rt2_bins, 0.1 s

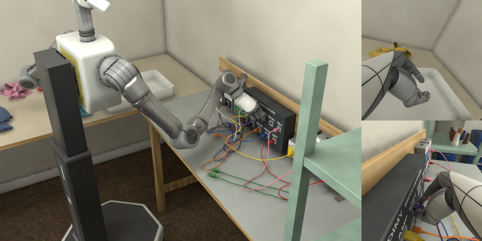R 678 -398 958, 53 -9 -85, -17 -99 -1, 5, tips 16 37 133, 16 68 136, 7 49 68, -12 47 60. L 381 422 980, 83 -22 -51, -26 -97 0, 13, tips 15 -30 134, 16 -71 135, 7 -47 80, -11 -43 71. Base. Camera -465 -1556 1916, 45 73 -52, 84 -54 -4

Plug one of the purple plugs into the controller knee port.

0 118 130 135 128 128 128 224 128 126 129 128 128 128 128 127 133 128 129 130 128 128 128 128 128 128 223 128 128 128 128 128 128 128 128 128 128 128 128 128 128 128
